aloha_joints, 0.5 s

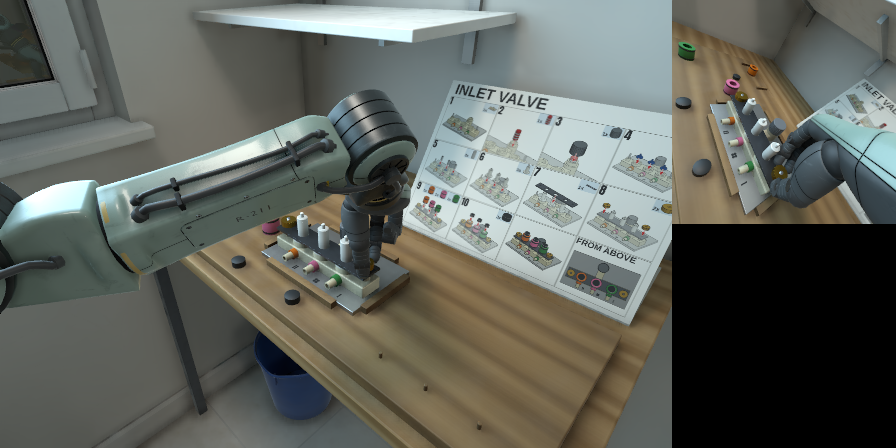R joints 76 8 95 32 -81 -57, 314 -441 89, 2 -1 -100, 95 -31 2, 19, tips 19 36 149, 31 75 151, 8 74 151, -14 48 80. Torso joints 784. Base. Camera -176 -351 448, 85 -8 -52, -11 -99 -2
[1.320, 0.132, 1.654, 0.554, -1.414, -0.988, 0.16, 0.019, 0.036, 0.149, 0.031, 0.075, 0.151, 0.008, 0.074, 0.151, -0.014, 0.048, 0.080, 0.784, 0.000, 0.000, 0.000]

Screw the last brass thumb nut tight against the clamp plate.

[1.252, 0.039, 1.765, 0.355, -1.241, -0.582, 0.00, 0.021, 0.060, 0.141, 0.029, 0.062, 0.146, 0.007, 0.064, 0.145, -0.014, 0.048, 0.074, 0.784, 0.000, 0.000, -0.001]
